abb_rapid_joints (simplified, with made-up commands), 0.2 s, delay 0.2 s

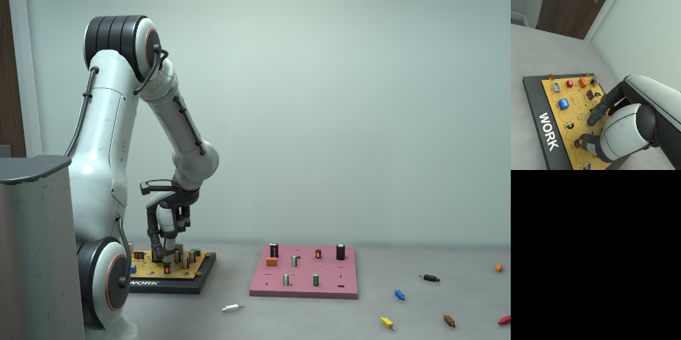R joints 4 28 103 45 37 -96, 688 67 70, 0 2 -100, 77 64 1, 5, tips 30 45 177, 30 86 178, 8 57 91, -14 53 83, -30 54 77. Torso joints 487. Base. Camera -658 -344 593, 96 14 -23, 13 -99 -3
MoveAbsJ [4.2,28.4,102.7,45.0,37.0,-96.4], v10, fine, tool0;
g_MoveTo 5.0;
Set_thumb [30.0,45.5,177.3];
Set_index [30.1,86.2,178.4];
Set_middle [7.5,57.5,91.0];
Set_ring [-13.7,53.5,83.4];
Set_little [-30.2,53.5,77.3];
Set_torso [487.5];
Set_base [0.0,0.0,0.0];

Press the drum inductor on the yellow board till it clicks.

MoveAbsJ [4.1,29.6,103.2,47.6,35.8,-98.7], v60, fine, tool0;
g_MoveTo 5.1;
Set_thumb [29.5,45.4,177.2];
Set_middle [7.6,57.5,91.0];
Set_ring [-14.2,53.6,83.5];
Set_little [-29.2,53.2,77.6];
Set_base [0.0,0.1,0.0];
